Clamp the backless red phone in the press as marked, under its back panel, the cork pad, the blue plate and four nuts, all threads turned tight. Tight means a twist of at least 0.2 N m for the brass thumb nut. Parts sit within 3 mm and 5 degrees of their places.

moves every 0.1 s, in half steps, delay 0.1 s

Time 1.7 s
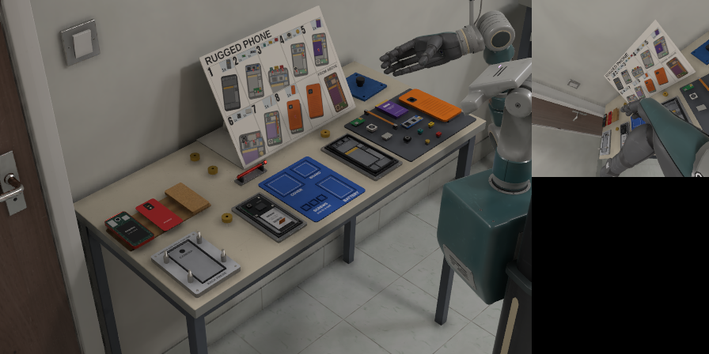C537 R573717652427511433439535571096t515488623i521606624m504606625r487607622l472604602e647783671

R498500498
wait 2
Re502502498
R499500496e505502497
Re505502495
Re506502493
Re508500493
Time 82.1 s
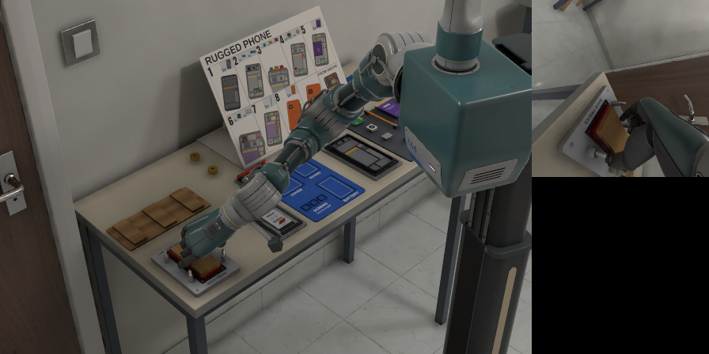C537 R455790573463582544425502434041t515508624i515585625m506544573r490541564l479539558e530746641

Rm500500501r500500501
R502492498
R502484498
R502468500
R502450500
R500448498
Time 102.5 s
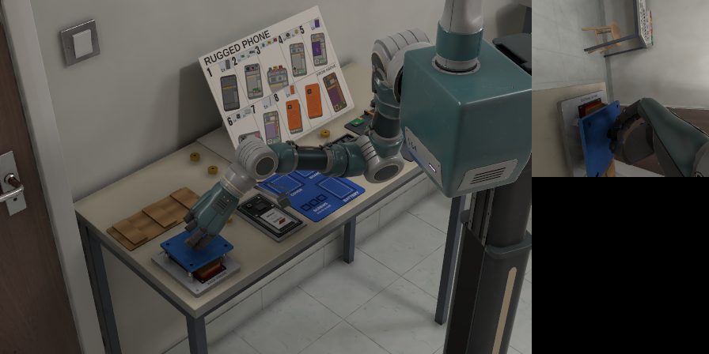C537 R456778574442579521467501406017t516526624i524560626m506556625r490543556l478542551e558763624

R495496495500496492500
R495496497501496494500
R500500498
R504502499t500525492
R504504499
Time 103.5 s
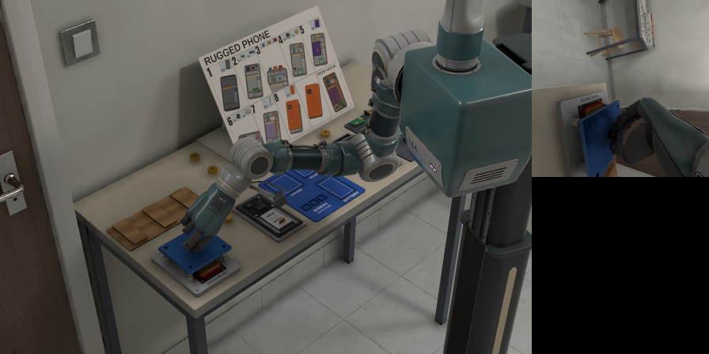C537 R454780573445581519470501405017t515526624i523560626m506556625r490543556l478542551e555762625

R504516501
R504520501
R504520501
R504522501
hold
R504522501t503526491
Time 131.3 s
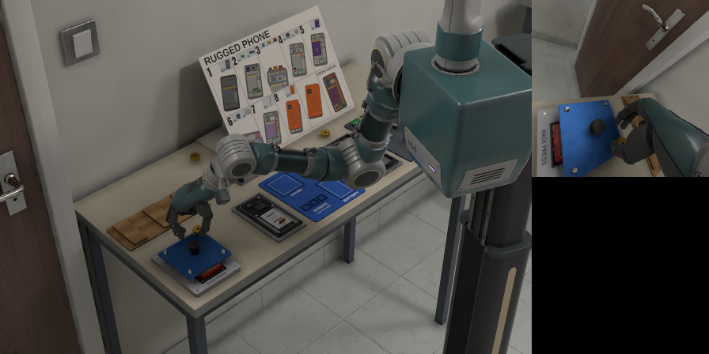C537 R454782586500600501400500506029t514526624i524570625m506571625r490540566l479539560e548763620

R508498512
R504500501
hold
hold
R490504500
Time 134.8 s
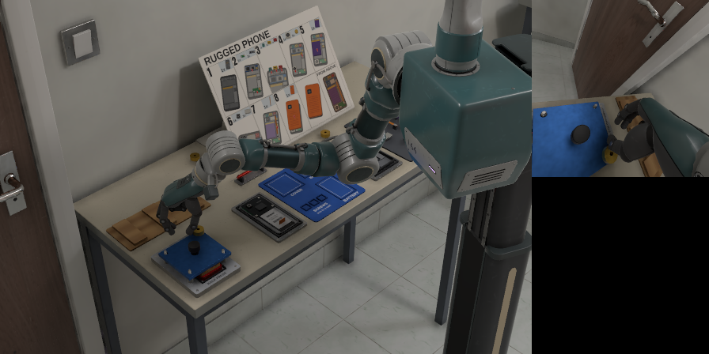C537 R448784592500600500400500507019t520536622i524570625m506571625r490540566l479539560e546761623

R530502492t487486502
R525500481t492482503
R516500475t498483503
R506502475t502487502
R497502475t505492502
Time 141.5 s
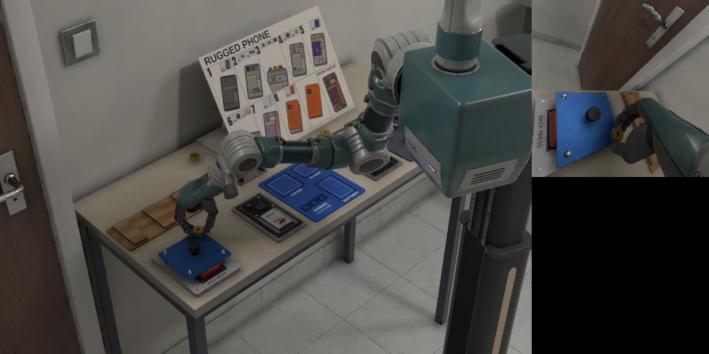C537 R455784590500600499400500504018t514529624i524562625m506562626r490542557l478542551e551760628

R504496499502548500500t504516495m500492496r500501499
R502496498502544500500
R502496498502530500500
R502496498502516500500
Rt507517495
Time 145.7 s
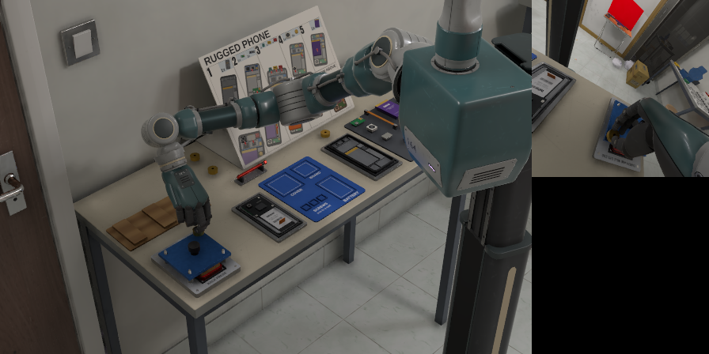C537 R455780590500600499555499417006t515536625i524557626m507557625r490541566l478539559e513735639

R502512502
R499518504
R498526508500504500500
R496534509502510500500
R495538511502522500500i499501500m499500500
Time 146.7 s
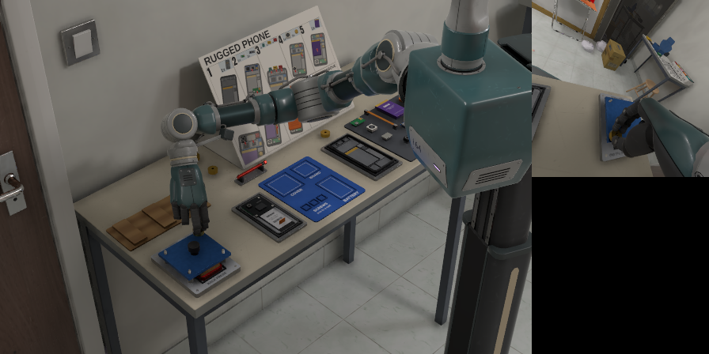C537 R456781590500600497507497400007t514536625i523555624m506561624r490541566l478539559e525737647

R499540512508584500500t502505499m500499501e575518529
R499540514506584499500t502510498i500502501m499497500r500500498l501500499e573520520
R498540516507586497500t502515495i500500499m499493498r500500497l501500497e570524509
R499538514507586497500t504517494i500499499m498490498e564530496
R501538515505584497500m498489498r500500497e560542479
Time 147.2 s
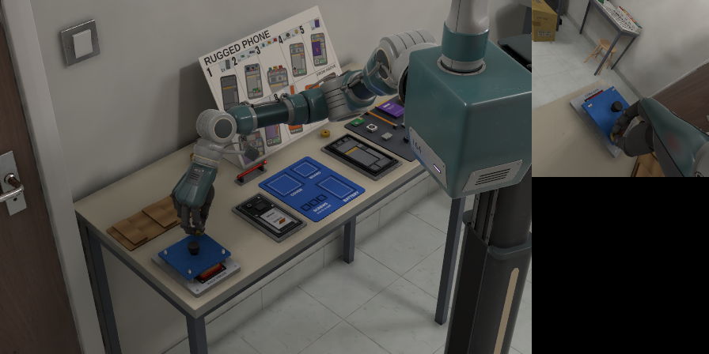C537 R457782590498600498444497417004t512539624i523552623m509565624r490541564l479539557e538741651

R501536515505584495500t506518493i499498500m497487498r500500497l501500498e556554459
R503536513505584495500t507519493i499498500m497486497l501501498
R507534506503580495500t504516494r500500497l500501498
R508534502503568495500t504514495i500501501m499487495l500500498
R508532502503554495500t505511496i500502501m499488496r500500497l500500498
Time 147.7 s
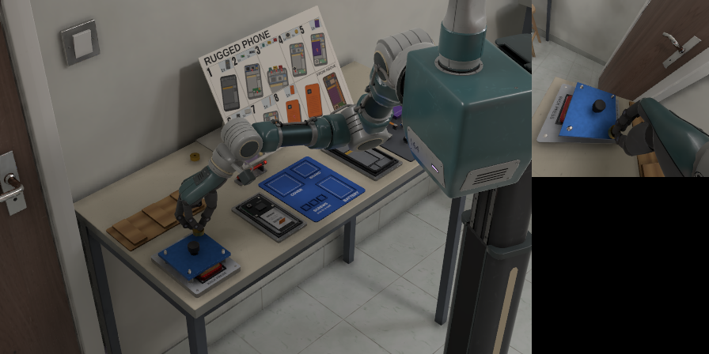C537 R457782591498600498403497475000t512543622i522549622m506565626r490541560l479540554e550753641

R508532502503532495500t505508497i501504501m500490496l500501498
Rt505505498i501505502m500493497r500501497l500501498
Rt505503499i501506503
Rt505504499i501505503l500501499
R506528499t505505499r499501499
R506514499t504499500i501509503m500496498r499500501l500500501
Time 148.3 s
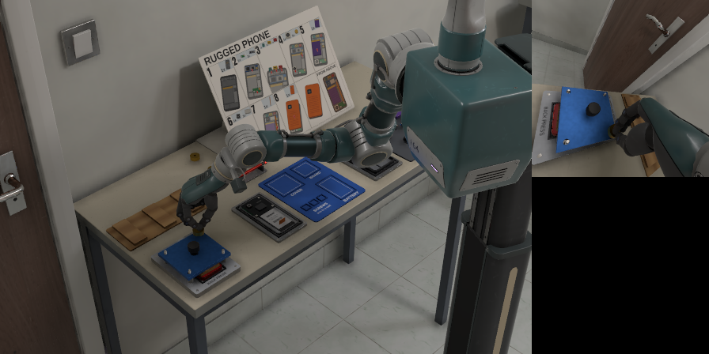C537 R457783591498600499400498493000t511544622i522549621m506563626r490541557l479541551e552758632

R506496499t504487502i502515504m500503499r500499506l500499503
R505466505501502496500t503479503i502519504m500507500l501498507
R503440515500506500500t502480502i502519503m500507500l500499504
R504452546502512500500i500510501r500500502
R505484577500518500500t500495500r500500502l500500502
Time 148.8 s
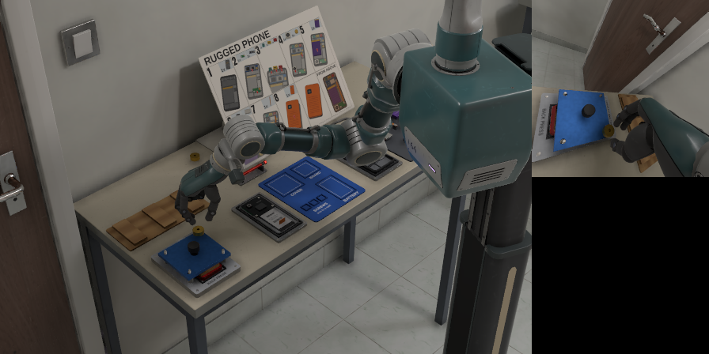C537 R457776593500600500400500495026t515527624i524567625m506569625r490540562l479539557e549758634

R505506595500522500500
R505514597500524500500r500500502
R505518595502524500500r500500502l500500501
R505518595502522500500l500500501
R505518595502522500500
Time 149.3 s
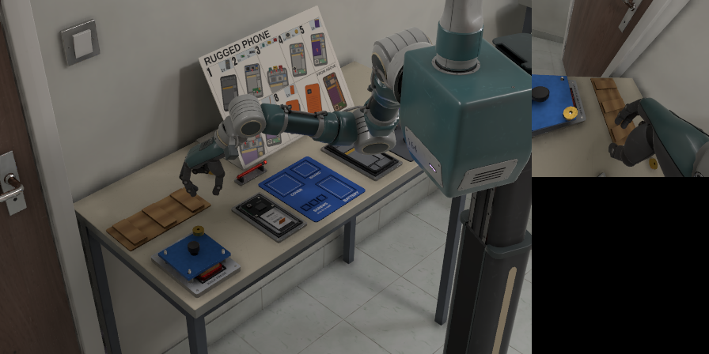C537 R458777616500600499401500515034t515522624i524571625m506571625r490540565l478539559e557755640

R503518595502524500500
R504520593502524500500
R506520592500522500500
R506516585500520500500
R503514577502518500500
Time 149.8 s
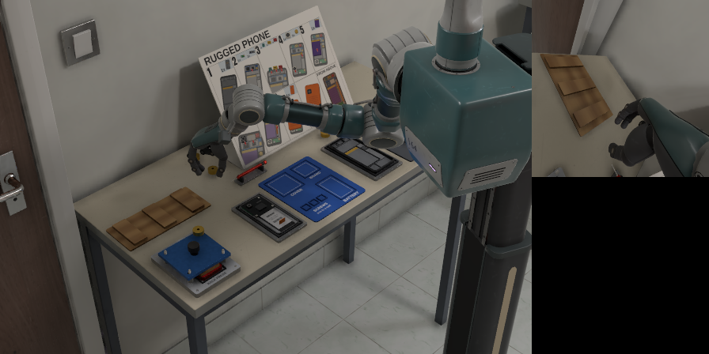C537 R459782642500600499406500535034t515522624i524571625m506571625r490540566l478539559e563753642

R502512564502516500500
R503510550502512500500
R503506531502508500500
R504502519502506500500
R502500509
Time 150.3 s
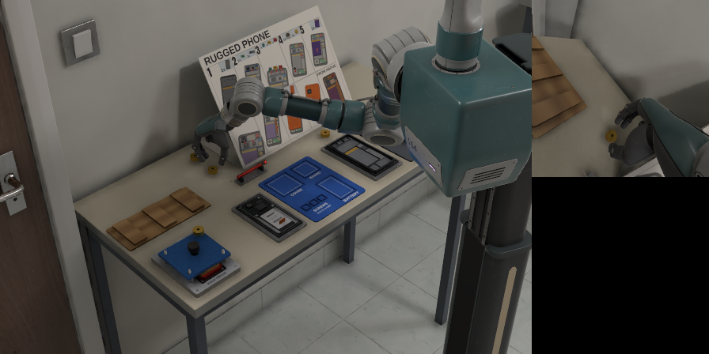C537 R459785658500600500411500547034t515522624i524571625m506571625r490540566l478539559e563752644

R501502504
hold
hold
hold
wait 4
R499512496
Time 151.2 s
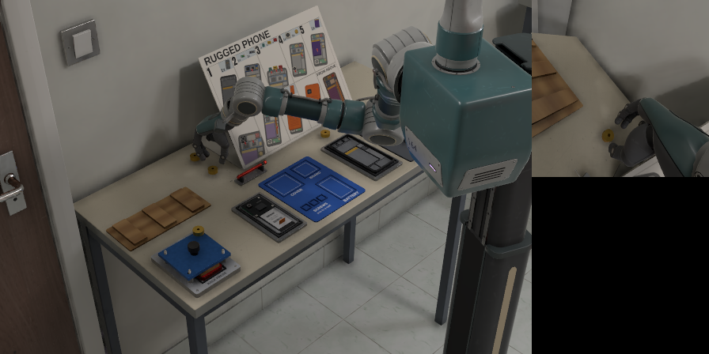C537 R459785660500600500412500548034t515522624i524571625m506571625r490540566l478539559e563752644

R497524493
R497532493
R497532495500502500500
R498524498
R500512498
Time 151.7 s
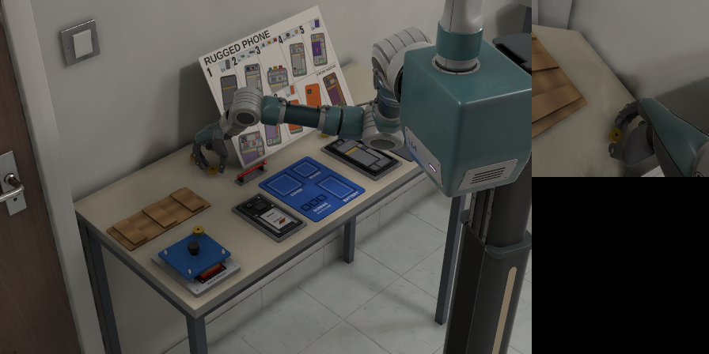C537 R458793659500600500413500549034t515522624i524571625m506571625r490540566l478539559e563754641

R502504498
hold
R502500498
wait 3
Rt500505500i500495500m500495500
hold
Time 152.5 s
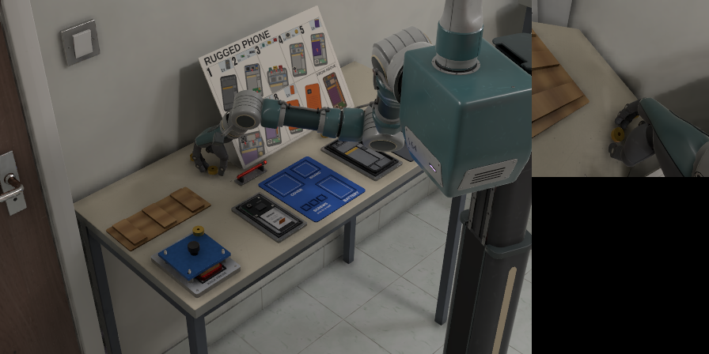C537 R458794659500600500413500549034t515522624i524571625m506571625r490540566l478539559e563754641

Rt500505500i500494500m500495500
Rt500504500i500494500m500495500
Rt500504500i500494500m500495500
Rt500504500i500494500m500494500
Rt500499500i500494500m500500499
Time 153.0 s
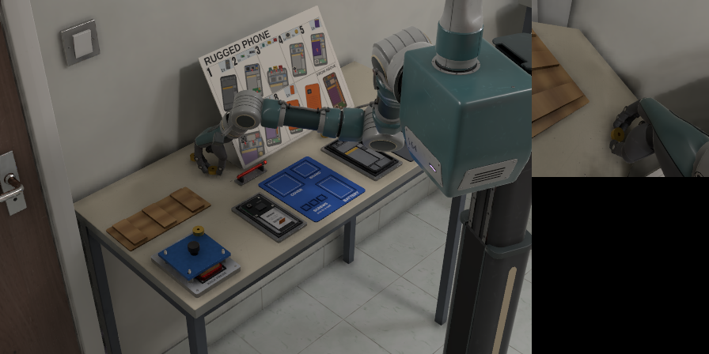C537 R458794659500600500413500549020t515528625i524563626m506564626r490540566l478539559e563754641

Rt500505499i499498499m500498499
Rt501510497i499498498m500496498r500500498l501500498
Rt501513496i499498498m500495498r500500497
R500494498t501509498l501500497
R500488498r500500497
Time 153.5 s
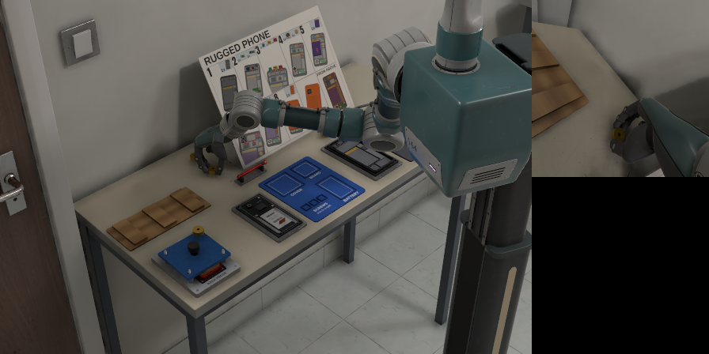C537 R458794659500600500413500549018t515529624i524562625m506564625r490540563l479539557e563754641

R500472498500498500500r500500497l500500498
R501452494500496500500l500500498
R501444476500482500500r500500497l500501498
R499452449500458500500
R497466430498440500500t500508498r500501497l500501498
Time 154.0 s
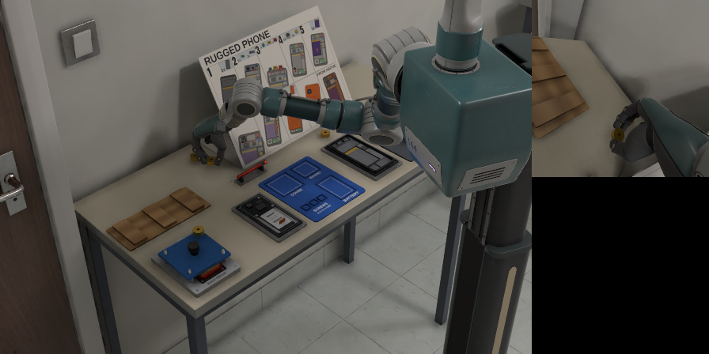C537 R458783653500600500406500534019t515529624i524562625m506564625r490540559l479540554e563751645

R495478421498434500500t500509497i499496499l500501498
R496484417498434500500t500510497i499495499m500494498
R496488417498434500500t500511497r499501498l500501498
R498488418498432500500
R498488418498432500500r499501499
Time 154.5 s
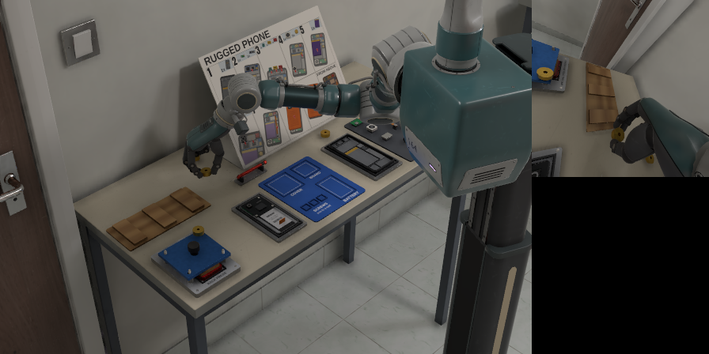C537 R457779634500600500402500481018t515529624i524562625m506564625r490541557l478542552e561744653

R496488417498432500500r500502499
R496488417498432500500
R496488417498432500500
R496488415498432500500
R496488417498432500500
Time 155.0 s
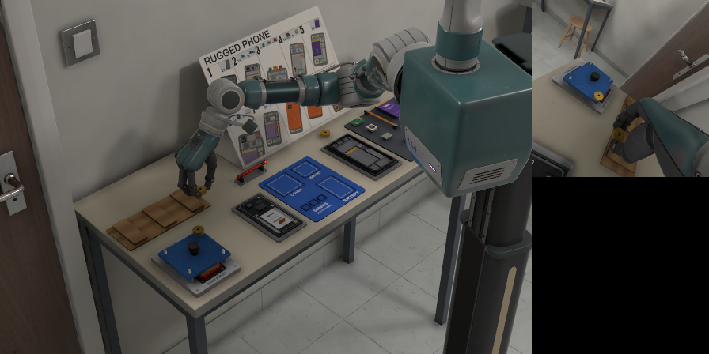C537 R455776613501600500432501427018t515529624i524561625m506564625r490543556l478542551e549737658

R496488417498432500500
R496490417498434500500
R496492417498434500500
R498496418498434500500
R498500418498432500500
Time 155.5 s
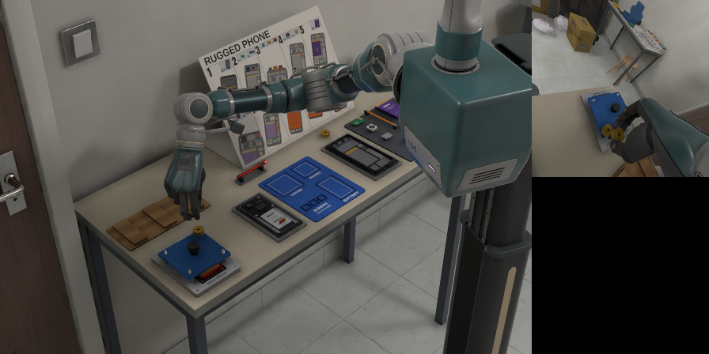C537 R454774591501600500487500401018t515529624i524561625m506564625r490543556l478542551e529735652

R498502418498432500500
R498502418500434500500
R499500422500438500500
R500500428500442500500
R499500438500450500500
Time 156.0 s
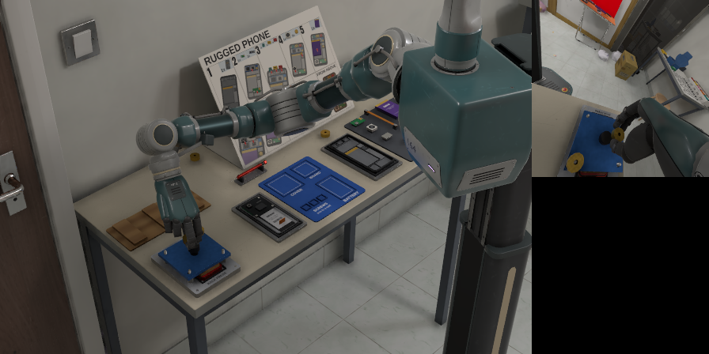C537 R453774568501600501550500414018t515529624i524561625m506564625r490543556l478542551e506737628

R501500451500460500500
R502500464498470500500
R503500478498482500500
R503500488500490502500
R502500492
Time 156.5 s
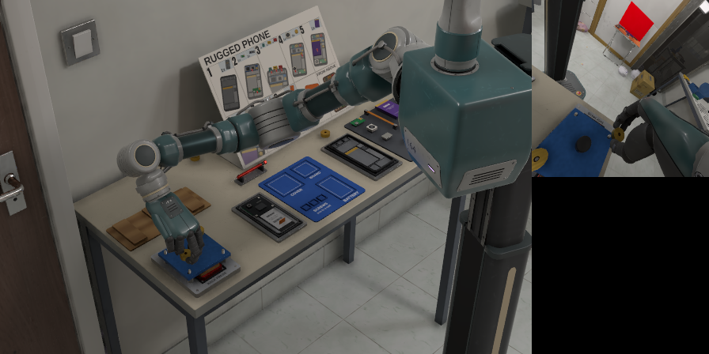C537 R452775560500600500570500429018t515529624i524561625m506564625r490543556l478542551e500736618

R501498494500498500500
hold
hold
hold
Rm499493497
hold
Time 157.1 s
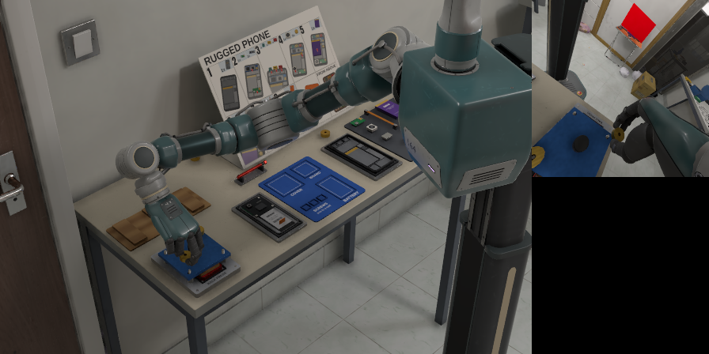C537 R452775559501600500571500429018t515529624i524561625m506564625r490543556l478542551e499735617

hold
R504498501
hold
hold
hold
R507516497
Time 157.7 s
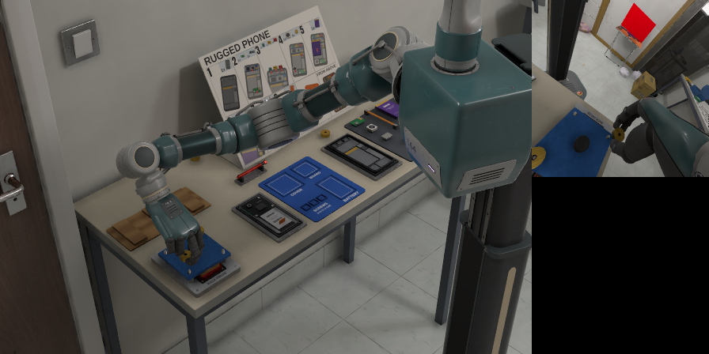C537 R452775560501600500571500429018t515529624i524561625m506563625r490543556l478542551e499735618

R513532497500500502500
R511532496
R506522499
R502514498
R502510498
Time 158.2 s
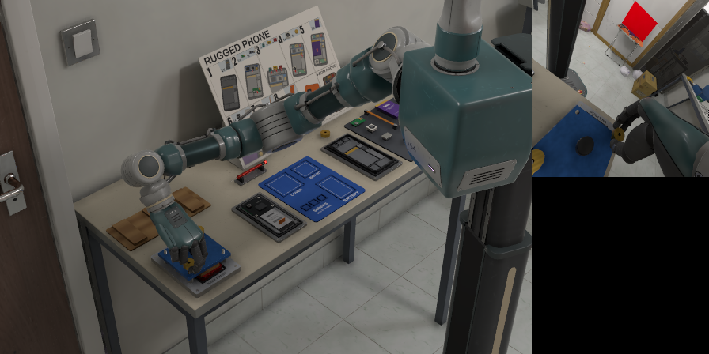C537 R454781559500600500571500429018t515529624i524561625m506563625r490543556l478542551e501738618

R502506498
R504506499
R502504498
R502502498
hold
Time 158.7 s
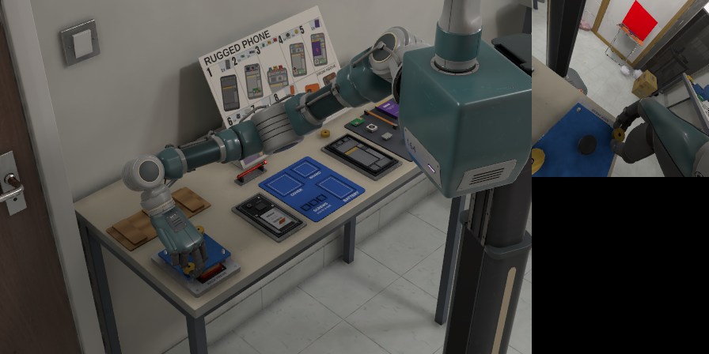C537 R453783559500600500571500429018t515529624i523560625m505563625r490543556l478542551e502738617

hold
hold
R504500499500508500500
R504502499500524500500
R503502497500552500500
R503502497502580500500
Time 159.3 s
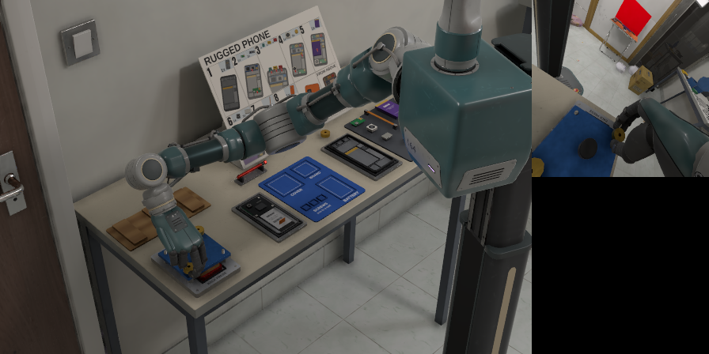C537 R454783559500600500561500421018t515529624i523560625m505563625r490543556l478542551e503739619

R502502498502594502500
R502500498500596502500e568532544
R500500498500596502500
R500500498500596502500
R500500500500596502500
